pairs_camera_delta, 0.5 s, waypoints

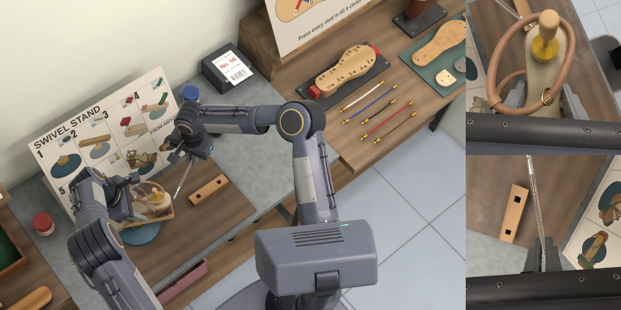R -114 12 1890, -3 48 88, -90 -39 18, 5. L -251 144 1806, 45 32 83, 22 86 -46, 50. Base. Camera 2590, 4 -48 -88

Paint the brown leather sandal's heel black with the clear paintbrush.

R: position x=+8 y=-31 z=+14 rotation rx=-5.4 ry=+11.4 rz=+3.4 grip=-5 | L: position x=+2 y=+0 z=+1 rotation rx=-0.2 ry=+0.3 rz=+0.2 grip=-17 | base forward=+0 left=+0 turn_left=+0.0
